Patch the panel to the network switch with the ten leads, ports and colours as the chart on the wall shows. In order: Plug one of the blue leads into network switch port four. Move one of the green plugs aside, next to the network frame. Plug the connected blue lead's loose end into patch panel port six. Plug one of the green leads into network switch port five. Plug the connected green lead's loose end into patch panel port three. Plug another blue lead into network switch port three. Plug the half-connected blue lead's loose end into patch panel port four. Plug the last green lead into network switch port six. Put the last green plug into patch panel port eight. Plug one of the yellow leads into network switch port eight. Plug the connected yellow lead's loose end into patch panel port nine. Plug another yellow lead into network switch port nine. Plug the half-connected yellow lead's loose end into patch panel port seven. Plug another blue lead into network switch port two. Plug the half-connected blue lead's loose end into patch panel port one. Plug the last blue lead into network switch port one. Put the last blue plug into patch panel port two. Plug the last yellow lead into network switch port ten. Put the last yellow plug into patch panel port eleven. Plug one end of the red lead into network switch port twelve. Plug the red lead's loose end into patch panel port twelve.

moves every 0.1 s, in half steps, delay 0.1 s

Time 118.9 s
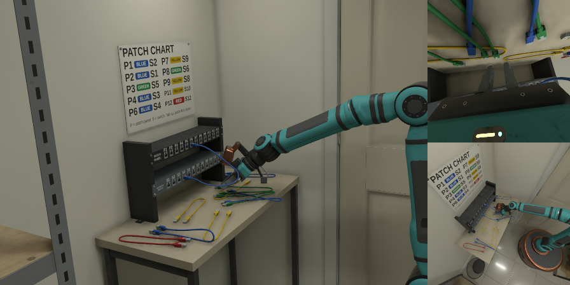C513 R501639649421561507492500400023

R490530501
hold
R500506500500500502500
hold
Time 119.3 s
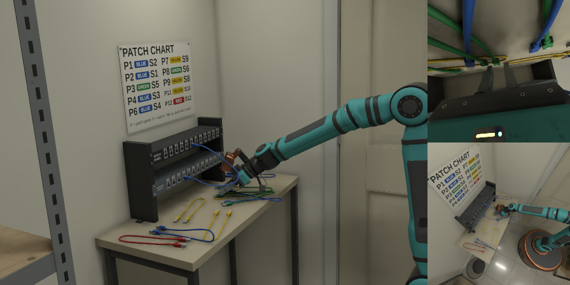C513 R499643649419559507492500400023

hold
hold
hold
R500502498
R498504498
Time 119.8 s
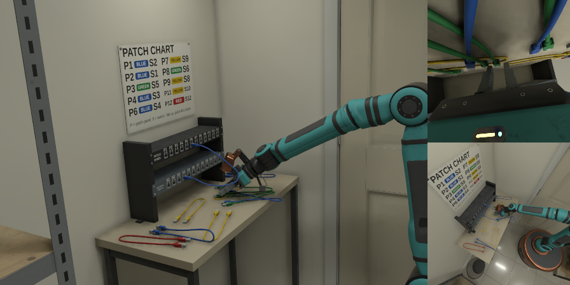C513 R499643649419558507492500400023

R496508498
R496510500
R496512500
R502498500
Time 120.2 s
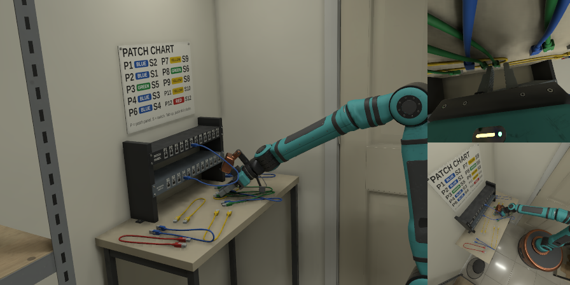C513 R499644649419558507492500400022

hold
hold
hold
hold
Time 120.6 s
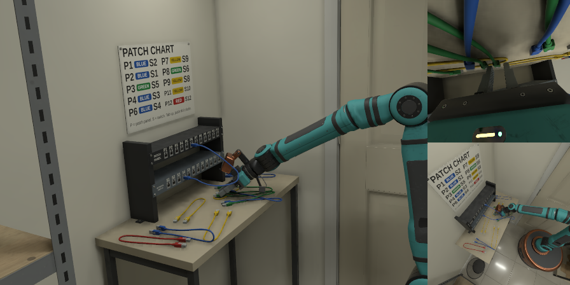C513 R499644649419558507492500400023

hold
R502498498500500500477
hold
hold
hold
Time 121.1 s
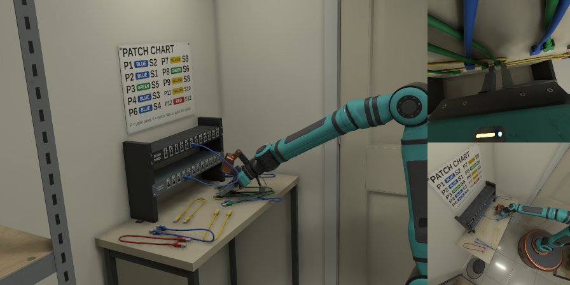C513 R499644649419558507492500400013

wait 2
R507474509
R512448519
R516414529500502500500
R519388533500504500500
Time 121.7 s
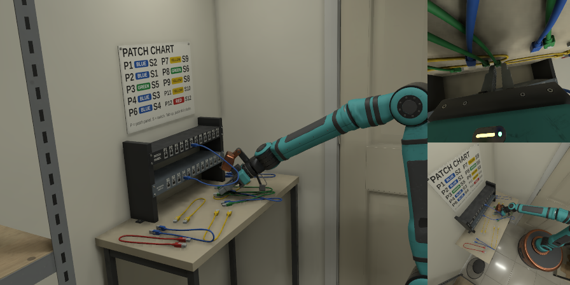C513 R500640650419558507492500400013

R517360533500510498500
R513338529500514498500
R507322527500518498500
R505314526500522498500
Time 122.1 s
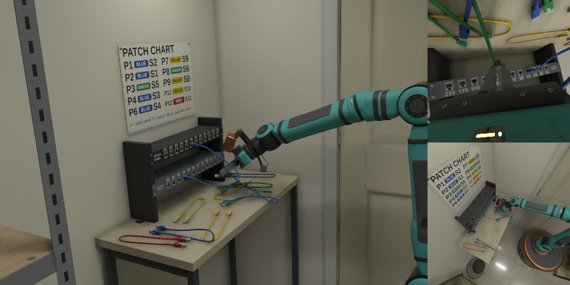C513 R502619655420559510487500401013

R501310524500524498500
R500310524500526498500
R499312525500526498500
R497310523501526498500
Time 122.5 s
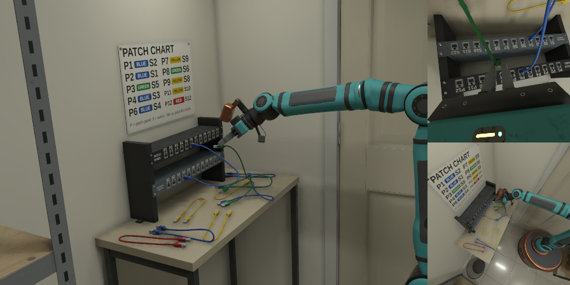C513 R502589659423560520475499403013

R498310523501526498500
R499316530499528498500
R510340554499530498500
R521372580499530498500
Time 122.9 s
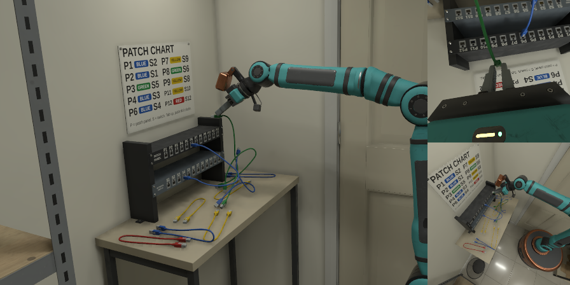C513 R501561664427562530461500408013

R527416591499526498500
R527450582499520498500
R521476557
hold
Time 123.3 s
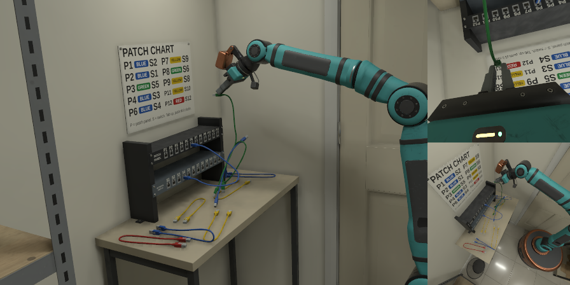C513 R505547677433563539450499414013

hold
hold
hold
hold
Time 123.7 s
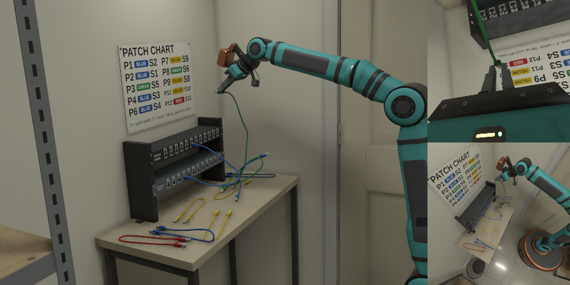C513 R506547679434563540448500415013

hold
hold
hold
hold
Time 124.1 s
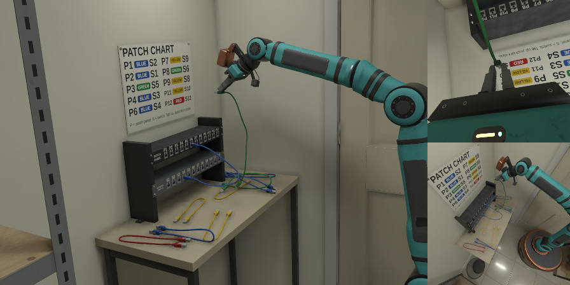C513 R506547679434563540448500415013

hold
hold
hold
hold
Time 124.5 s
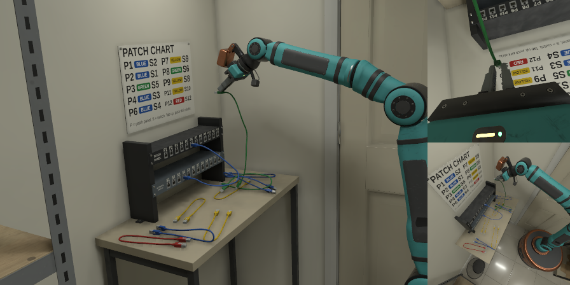C513 R506547679434563540448500415013

E498500
E483500
E456500
E422500
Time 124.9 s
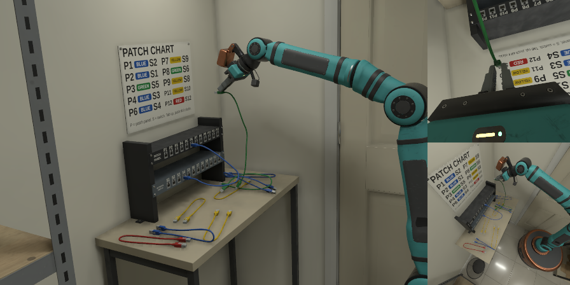C513 R506547679434563540448500415013

E391500
E369500
E359500
E363500
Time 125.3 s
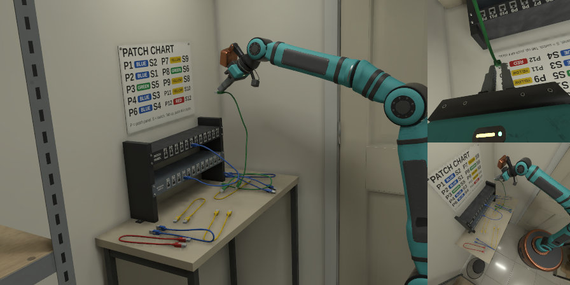C513 R506547679434563540448500415013

E380500
E409500
E445500
hold
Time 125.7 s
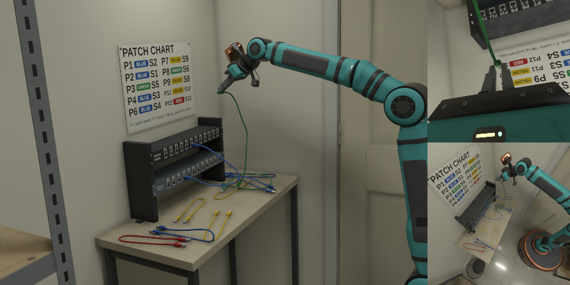C513 R506547679434563540448500415013

hold
R502496498
hold
hold
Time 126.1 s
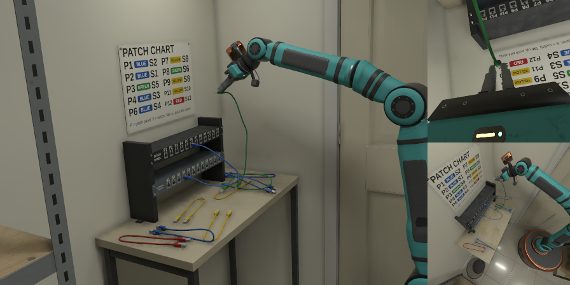C513 R506547679434563540448500415013

hold
hold
R502522498502502500500
R502548496502504500500
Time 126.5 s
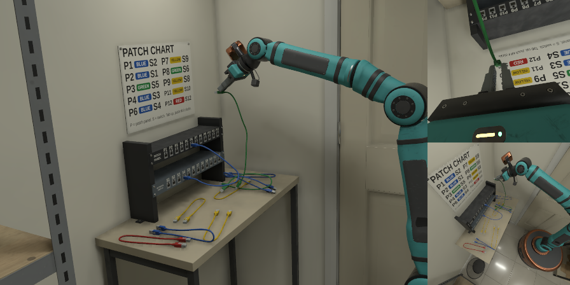C513 R506547679434563540448500415013

R501580490502506500500
R498600482502506500500
R493610461
R488614441
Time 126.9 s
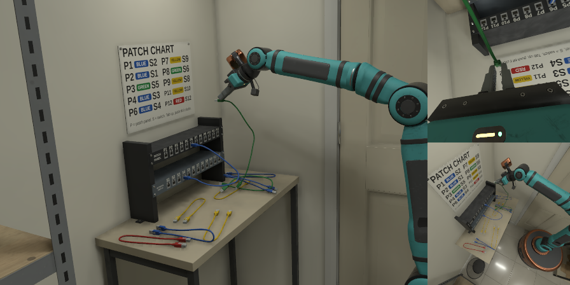C513 R505559678435562543446501416013

R484618427
R484620425
R481630435500500500500
R483636447
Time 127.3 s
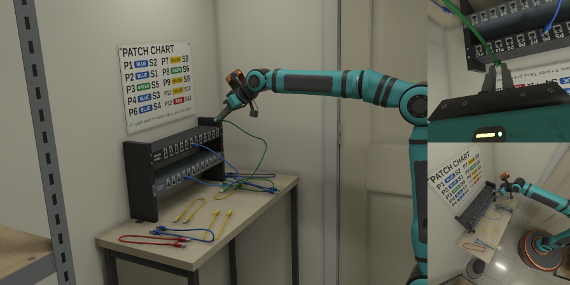C513 R503578668435562544445501417013

R482644461
R481646471
R474642467
R464628454
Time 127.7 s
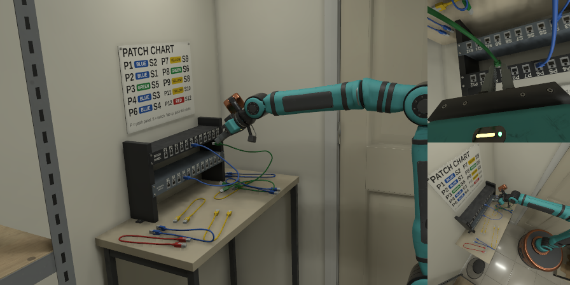C513 R499601662435562544445501417013

R453598430
R442568409
R435538397
R433522395
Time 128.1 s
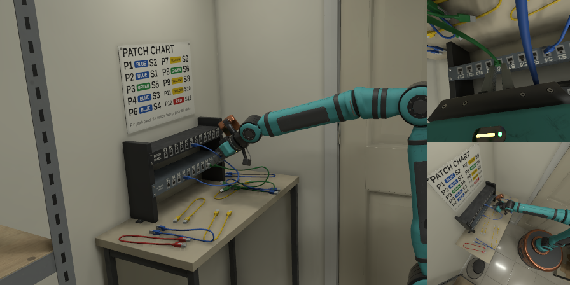C513 R491616651435562544445501417013

R434510415
R441502439
R460500466
hold
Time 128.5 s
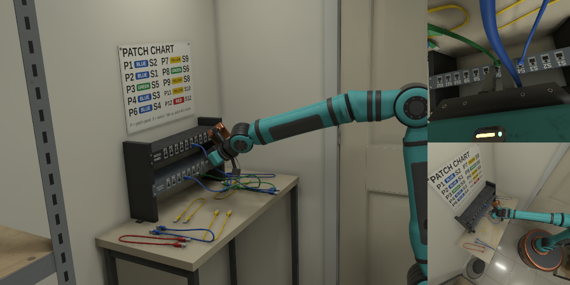C513 R481619638435562544445501417013

R492498494
hold
hold
hold
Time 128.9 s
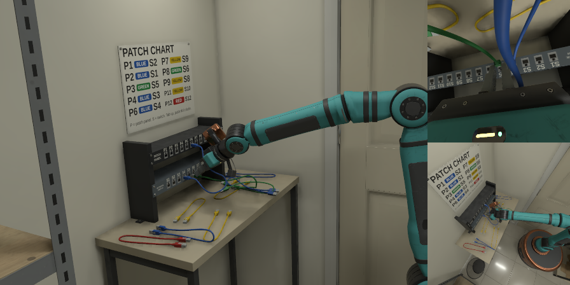C513 R479619637435562543445501416013

hold
hold
hold
hold
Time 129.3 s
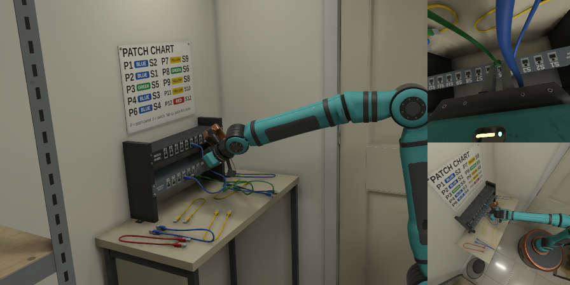C513 R479619637435562543445501416013

R500496502
R496496504
R492496506
R490498507
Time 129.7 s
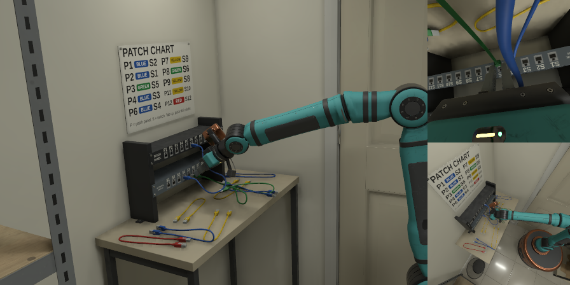C513 R479619637435562543445501416013

R490498507
R487498509
R487496509
R488496509
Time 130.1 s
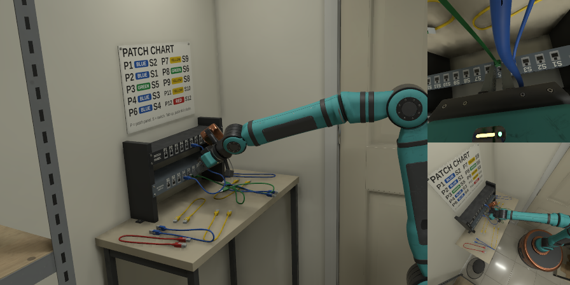C513 R476619639435562543445501416013

R490496507
hold
R496498504
hold
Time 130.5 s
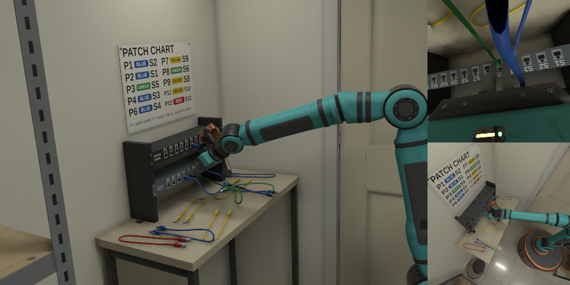C513 R475619640435563544445501417013

hold
R494498506
R488498507
R486498509
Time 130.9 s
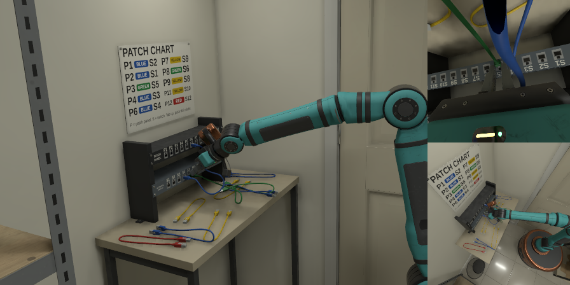C513 R475619640435563544445501416013

R483498511
hold
hold
R496498504
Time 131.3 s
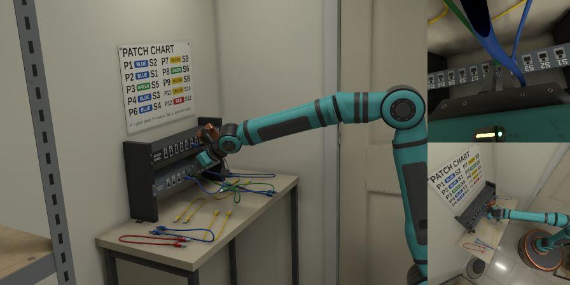C513 R474619640436563543445501416013

R502498500
R504500498
R506498496
hold
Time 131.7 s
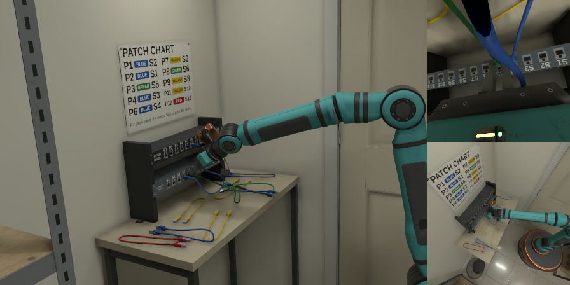C513 R474619640435562544445501416013

R506498498
hold
hold
R502496500500500500500
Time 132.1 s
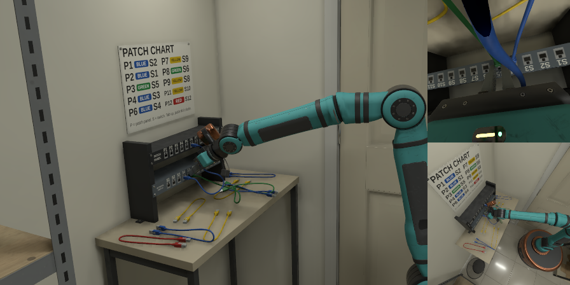C513 R474619640435562544445501416013

hold
hold
hold
R504498498500500500510
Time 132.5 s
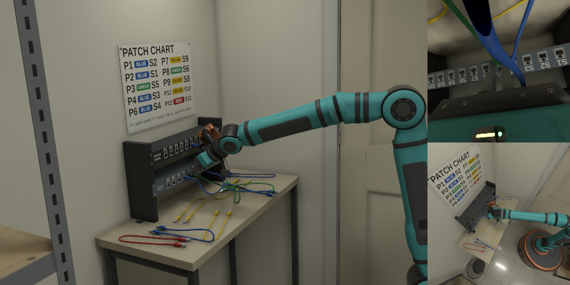C513 R474619640435562544445501416013

R508494496
R516476493
R526458495
R549452525
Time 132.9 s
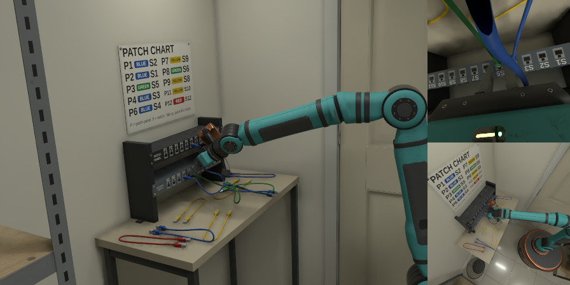C513 R475617640435562544445501416023

R571458562
R591470597498502500500
R603478611498508498500
R603490597496526496500
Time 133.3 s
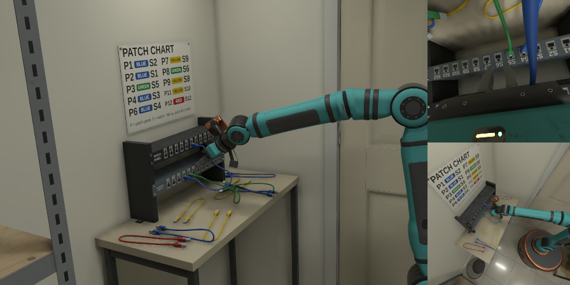C513 R485611649435562544445501417023

R599498573492546492500
R593504544488566488500
R591506525488582486500
R588508513485594488500
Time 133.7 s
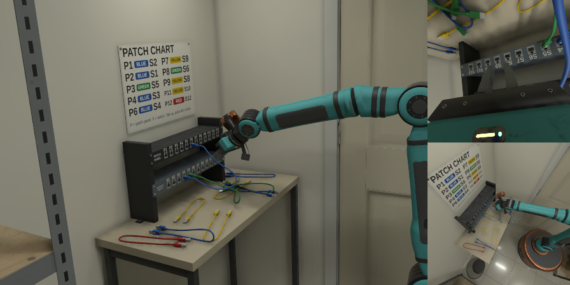C513 R501612660449567554427500432023

R587508505483600489500
R586510500480602492500
R585512498479604492500
R586512494478602495500
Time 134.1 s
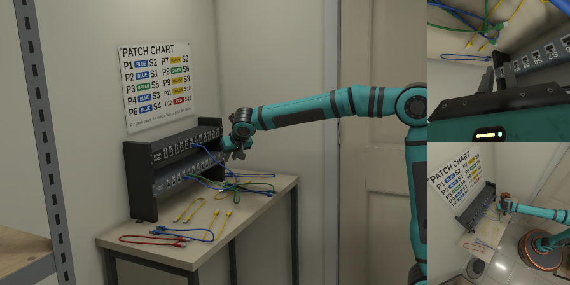C513 R514614662484575564403499477023

R583514496479602499500
R575510496480590500500
R562506496485574503500
R543504496489552502500
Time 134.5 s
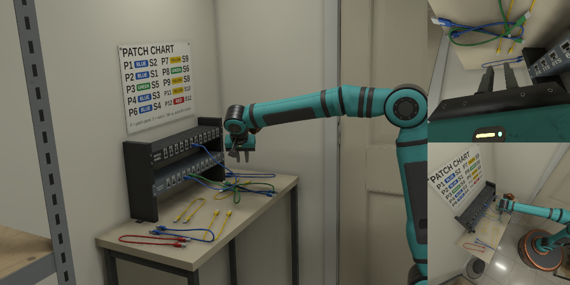C513 R526616661515583554404499528023

hold
R512500497
R505500498
hold
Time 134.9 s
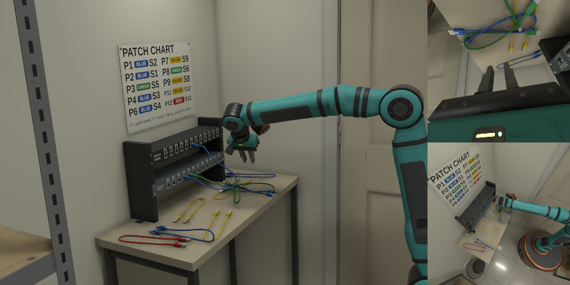C513 R530617661523585548410500544023

hold
hold
hold
R502498501
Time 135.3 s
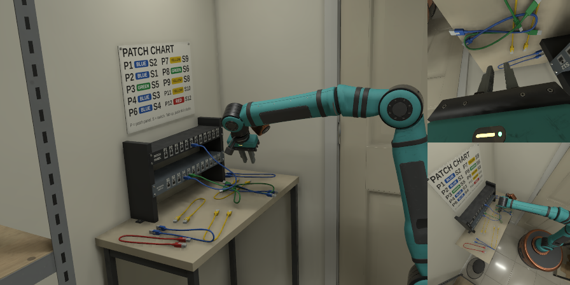C513 R530617661523585548410500544023

hold
hold
hold
E502500
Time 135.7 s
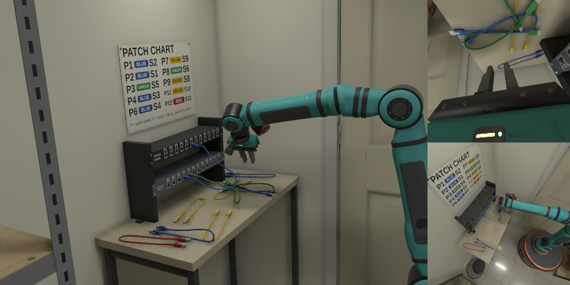C513 R530617661523585548410500544023

E518500
E546500
E581500
E612500
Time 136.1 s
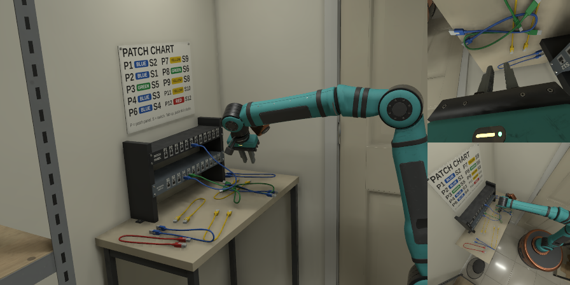C513 R530617661523585548410500544023

E633500
E641500
E636500
E618500
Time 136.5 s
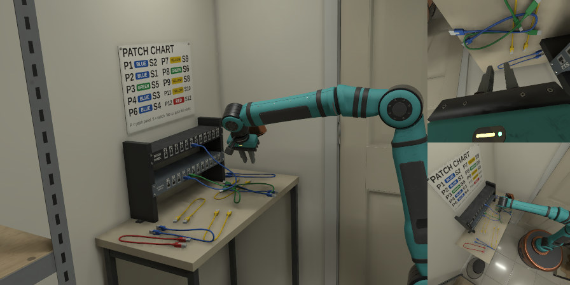C513 R530617661523585548410500544023

E588500
E552500
hold
hold
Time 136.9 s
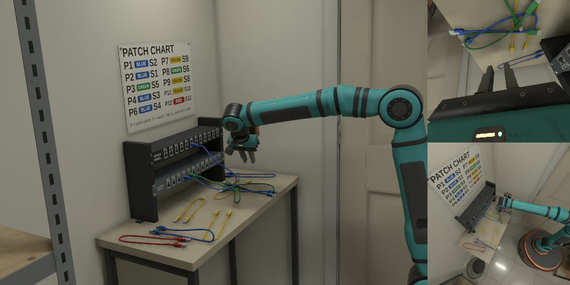C513 R530617661523585548410500544023

hold
hold
hold
hold
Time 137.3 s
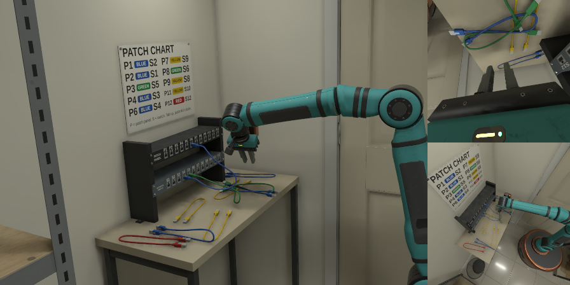C513 R530617661523585548410500544023

hold
R503472501
R503442501
R502400499
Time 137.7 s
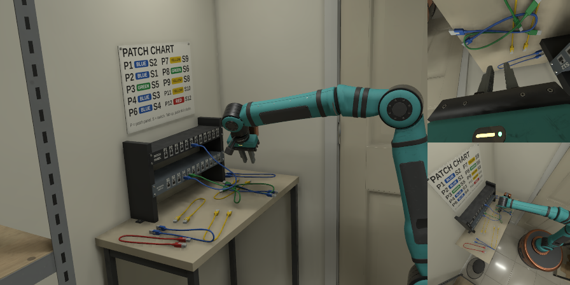C513 R530615661524585548410500544023

R500368500500494500500
R489346501504476498500
R479344502509454496500
R468374501515430495500
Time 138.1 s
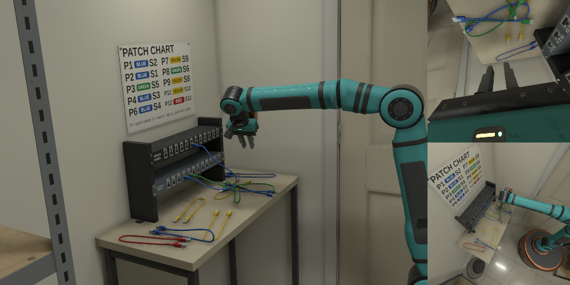C513 R529596661521584550408500538023

R458414503520412497500
R454454504525400500500
R450478505525394503500
R450490502524394508500
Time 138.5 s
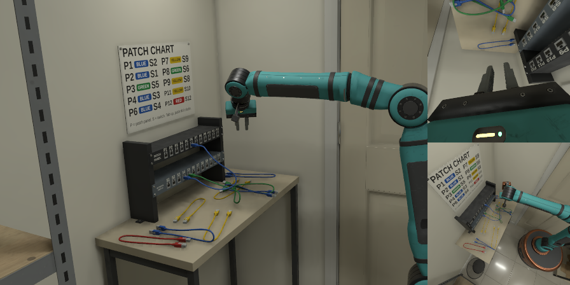C513 R522583662496579562400500494023

R451494501523396511500
R454496501521400514500
R456496500519406515500
R450520509517418515500
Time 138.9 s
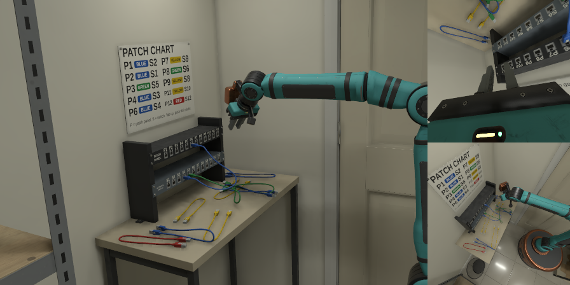C513 R514582662459571557419500442023

R440556520513430516500
R437596528508450511500
R446624528505470509500
R465622520
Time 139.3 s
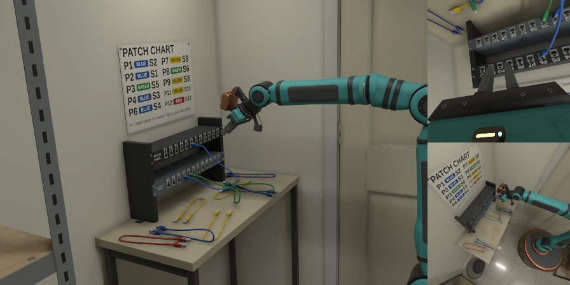C513 R505591665436565542445500417023

R483604511
R493572504
R500540500
hold
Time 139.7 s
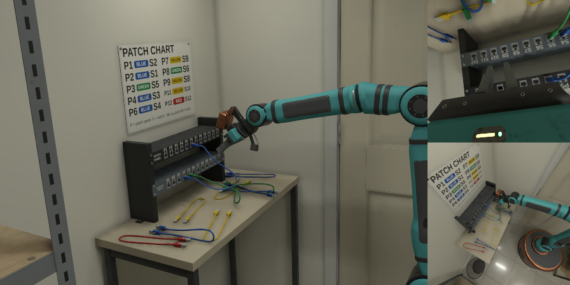C513 R501607667434563540448500415023

hold
hold
hold
hold
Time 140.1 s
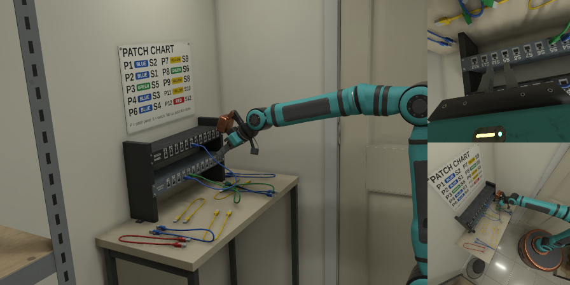C513 R501609667434563540448500415023

E498500
E483500
E455500
E422500
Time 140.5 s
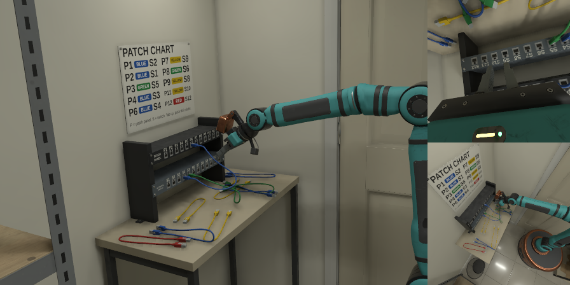C513 R501609667434563540448500415023

E390500
E366500
E352500
E350500
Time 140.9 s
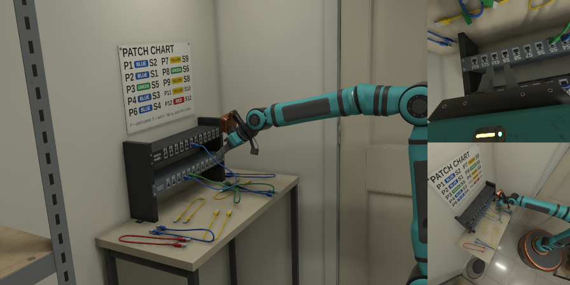C513 R501609667434563540448500415023

E360500
E380500
E411500
E446500
